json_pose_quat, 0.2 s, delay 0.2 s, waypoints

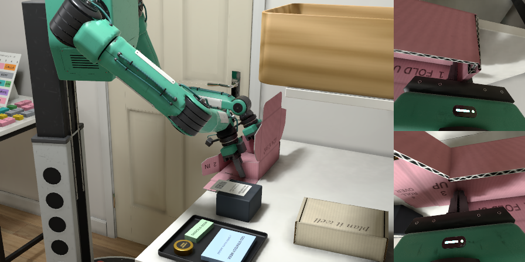R 529 74 18, 39 -12 -91, 30 95 0, 3. L 614 289 25, 51 -18 -84, 34 94 1, 10. Base. Camera 546 -1505 749, -11 93 -34, 99 12 1
{"right": {"position": [0.529, 0.074, 0.018], "rotation": [0.208, 0.150, 0.966, -0.030], "gripper": 0.003}, "left": {"position": [0.614, 0.289, 0.025], "rotation": [0.279, 0.167, 0.944, -0.046], "gripper": 0.010}, "base": [0.000, 0.000, 0.000]}

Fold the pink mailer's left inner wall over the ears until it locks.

{"right": {"position": [0.529, 0.070, 0.001], "rotation": [0.206, 0.143, 0.968, -0.030], "gripper": 0.001}, "left": {"position": [0.616, 0.289, 0.001], "rotation": [0.292, 0.165, 0.941, -0.039], "gripper": 0.008}}
